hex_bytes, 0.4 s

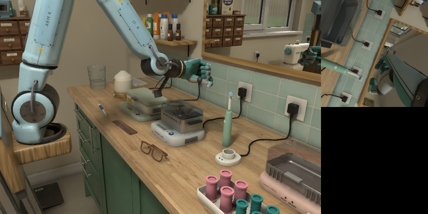R 190 239 923, 93 34 -16, 19 -4 98, 18, tips 17 24 106, 17 70 107, 6 43 74, -10 40 66, -21 40 59. Camera 483, 0 34 94, 100 0 0

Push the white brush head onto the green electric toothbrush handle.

7F77FF7F8800800800CE38008008008008008008008008008008008007FA7F3809
